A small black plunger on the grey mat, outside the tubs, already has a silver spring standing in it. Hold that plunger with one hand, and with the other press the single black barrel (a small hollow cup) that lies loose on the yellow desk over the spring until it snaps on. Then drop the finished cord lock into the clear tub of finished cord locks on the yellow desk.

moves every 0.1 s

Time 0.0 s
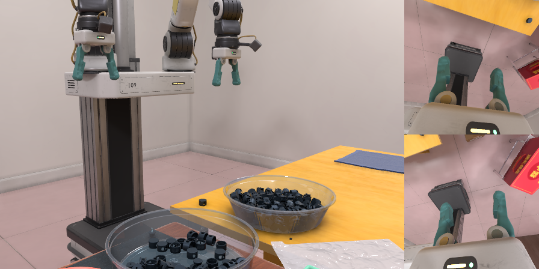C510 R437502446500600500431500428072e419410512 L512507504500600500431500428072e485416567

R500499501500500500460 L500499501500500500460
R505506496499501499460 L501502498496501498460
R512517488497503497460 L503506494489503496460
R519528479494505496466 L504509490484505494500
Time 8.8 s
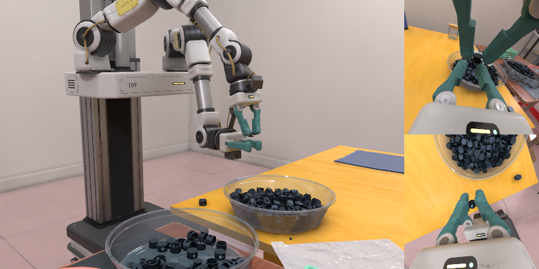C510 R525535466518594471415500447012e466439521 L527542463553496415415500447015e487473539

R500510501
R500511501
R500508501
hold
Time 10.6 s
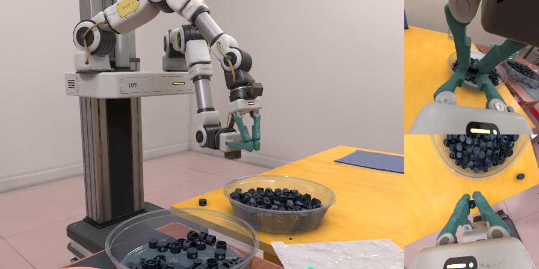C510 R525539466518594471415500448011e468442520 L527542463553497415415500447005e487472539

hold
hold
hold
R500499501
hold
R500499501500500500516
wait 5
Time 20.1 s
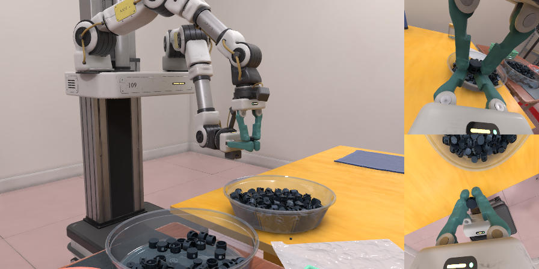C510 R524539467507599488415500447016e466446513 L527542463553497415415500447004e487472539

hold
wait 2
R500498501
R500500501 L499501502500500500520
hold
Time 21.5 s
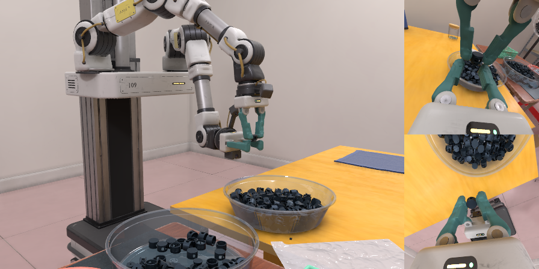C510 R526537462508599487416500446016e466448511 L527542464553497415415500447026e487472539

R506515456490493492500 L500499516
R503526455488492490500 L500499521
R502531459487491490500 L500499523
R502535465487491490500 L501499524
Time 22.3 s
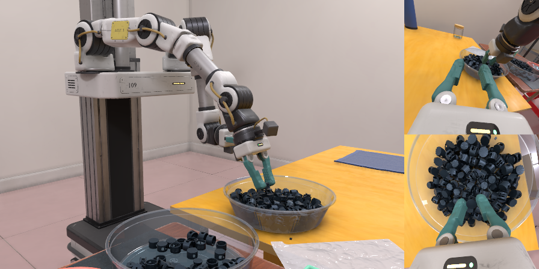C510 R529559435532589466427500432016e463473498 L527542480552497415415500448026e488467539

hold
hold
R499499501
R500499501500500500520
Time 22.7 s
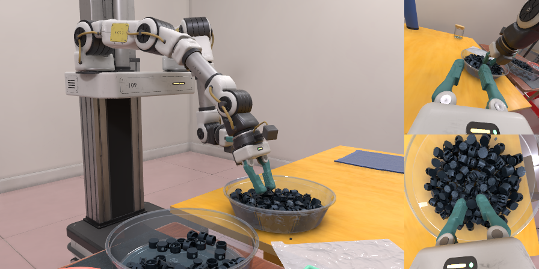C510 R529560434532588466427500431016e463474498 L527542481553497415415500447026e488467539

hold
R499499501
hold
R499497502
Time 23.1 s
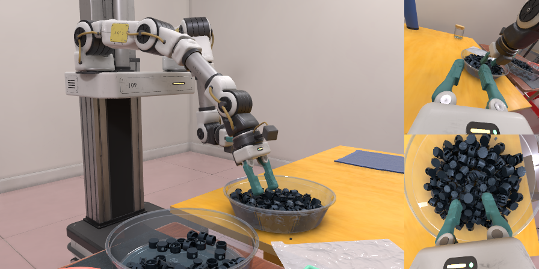C510 R529560434532588466427500431036e463474498 L527542481553497415415500447026e488467539

R497488504
R495478506
R492468509
R491464510
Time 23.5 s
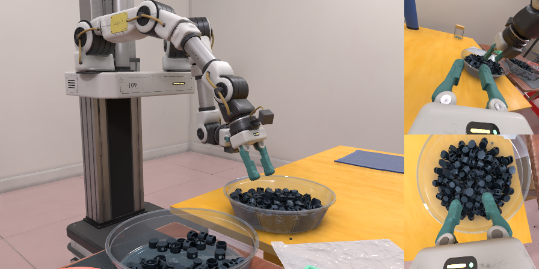C510 R527551436533588466427500431036e463463499 L527542481553497415415500447026e488467539

R491465510
R493469509
R494475508
R495481506
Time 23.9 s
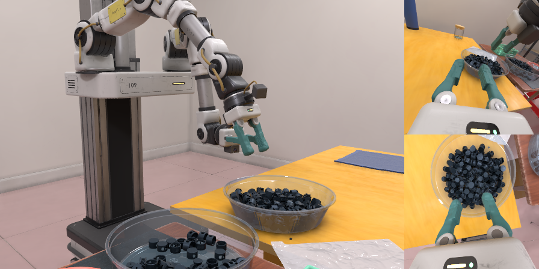C510 R524539440533588466427500431036e461449502 L527542481553497415415500447026e488467539

R497489503
hold
hold
hold
hold
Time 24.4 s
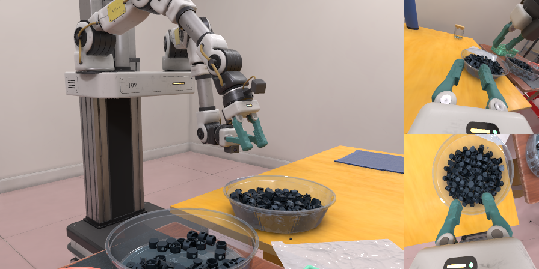C510 R524537440532588466427500431036e460446502 L527542481553497415415500447026e488467539

hold
hold
hold
hold
hold
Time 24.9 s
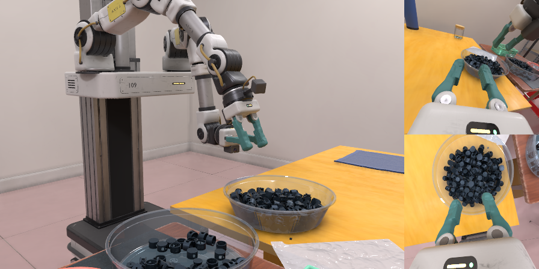C510 R524537440532588466427500431036e460446502 L527542481553497415415500447026e488467539

hold
hold
hold
hold
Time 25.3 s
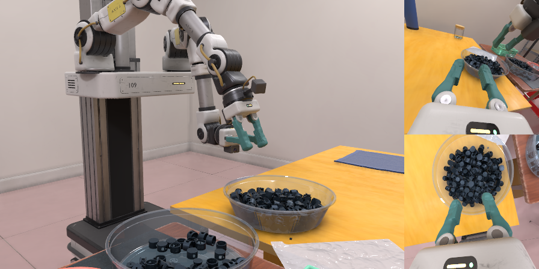C510 R524537440532588466427500431036e460446502 L527542481553497415415500447026e488467539

hold
hold
hold
hold
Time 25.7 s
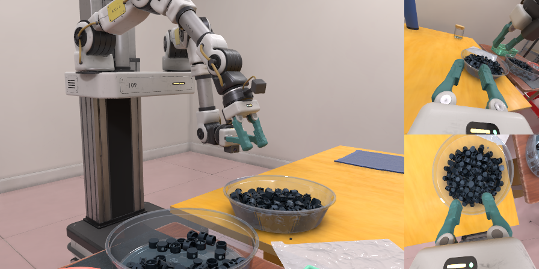C510 R524537440532588466427500431036e460446502 L527542481553497415415500447026e488467539

hold
hold
hold
hold
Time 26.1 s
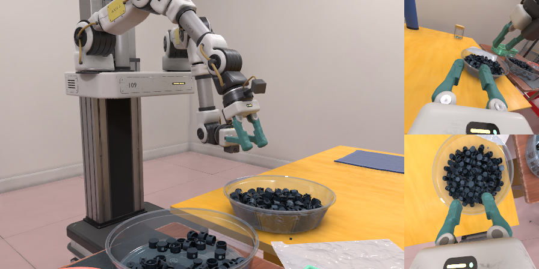C510 R524537440532588466427500431036e460446502 L527542481553497415415500447026e488467539

hold
hold
hold
hold
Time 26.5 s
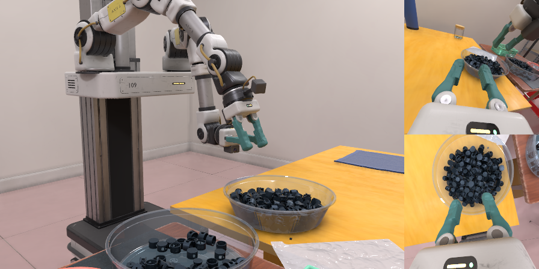C510 R524537440532588466427500431036e460446502 L527542481553497415415500447026e488467539

done
